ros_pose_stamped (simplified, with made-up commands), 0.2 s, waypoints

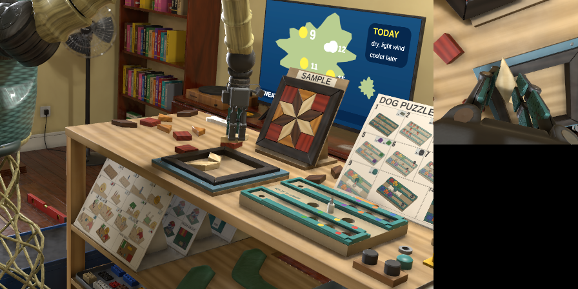R 667 -408 992, 1 0 -100, -66 -75 -1, 37. Base. Camera -739 -1576 1486, 72 64 -28, 68 -73 7
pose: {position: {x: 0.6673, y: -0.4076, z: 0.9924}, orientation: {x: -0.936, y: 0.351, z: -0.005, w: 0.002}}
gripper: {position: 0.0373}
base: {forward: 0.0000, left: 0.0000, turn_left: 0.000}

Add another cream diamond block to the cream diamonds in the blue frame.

pose: {position: {x: 0.6281, y: -0.4460, z: 0.9913}, orientation: {x: -0.917, y: 0.399, z: -0.001, w: -0.001}}
gripper: {position: 0.0000}
